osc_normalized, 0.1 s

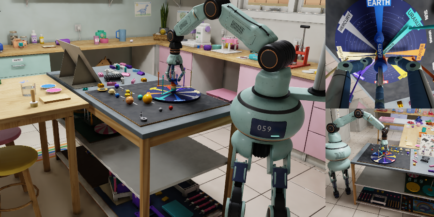R -400 -512 871, 0 1 -100, -11 -99 -1, 43, tips 0 -29 147, 25 15 146, -25 15 146. Base. Camera 1385 -169 1331, -92 -21 -34, -23 97 2

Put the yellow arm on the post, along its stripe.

[0.000, 0.000, 0.056, 0.000, 0.000, 0.000, 0.40, 0.000, 0.000, 0.000, 0.000, 0.000, 0.000, 0.000, 0.000, 0.000, 0.000, 0.000, 0.000]
